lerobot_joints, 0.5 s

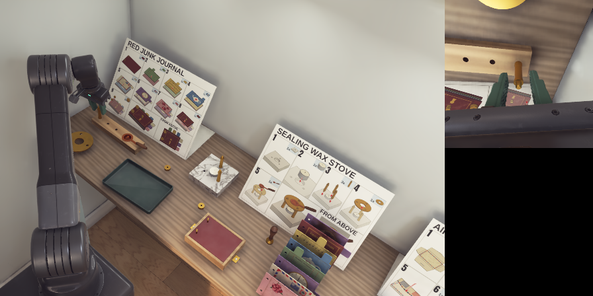R joints -51 65 54 -8 54 43, 565 488 72, 17 3 -99, -21 98 0, 32. Torso joints 493. Base. Camera -161 -518 1218, 58 35 -73, 62 -77 12
{"j1.pos": -51.3, "j2.pos": 64.9, "j3.pos": 53.5, "j4.pos": -7.9, "j5.pos": 54.2, "j6.pos": 43.4, "grip.pos": 29, "t1.pos": 492.6, "forward.pos": 0.0, "left.pos": 0.0, "turn_left.pos": 0.0}

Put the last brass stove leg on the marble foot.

{"j1.pos": -51.1, "j2.pos": 65.1, "j3.pos": 54.1, "j4.pos": -7.7, "j5.pos": 52.7, "j6.pos": 43.3, "grip.pos": 0, "t1.pos": 492.6, "forward.pos": 0.1, "left.pos": 0.1, "turn_left.pos": 0.0}
